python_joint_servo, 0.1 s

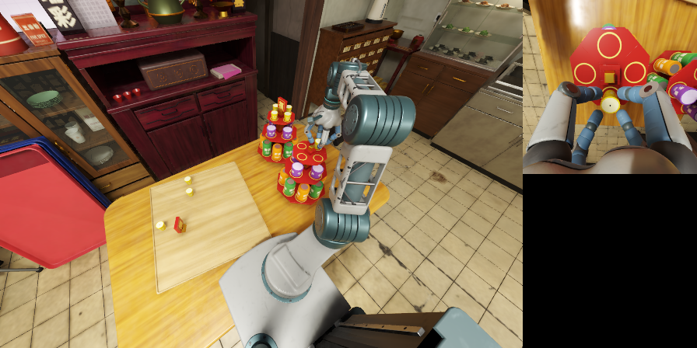R joints 85 -49 12 91 0 77 4, 382 -387 1049, 0 0 -100, 77 -63 0, 41, tips 0 -30 157, 30 0 157, 0 30 158, -31 0 158. Torso joints 579. Base. Camera 5 124 1545, 54 -32 -78, -51 -86 0
arm.servo_j([1.478, -0.848, 0.216, 1.580, -0.008, 1.347, 0.064])
arm.gripper.move(0.041)
arm.move_thumb(0.000, -0.030, 0.157)
arm.move_index(0.030, 0.000, 0.157)
arm.move_middle(0.000, 0.030, 0.158)
arm.move_ring(-0.031, 0.000, 0.158)
torso.move(0.579)
base.move(0.000, 0.000, 0.000)

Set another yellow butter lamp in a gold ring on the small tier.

arm.servo_j([1.450, -0.822, 0.192, 1.518, -0.012, 1.434, 0.068])
arm.gripper.move(0.045)
arm.move_thumb(0.000, -0.033, 0.157)
arm.move_index(0.033, 0.000, 0.157)
arm.move_middle(0.000, 0.033, 0.158)
arm.move_ring(-0.033, 0.000, 0.158)
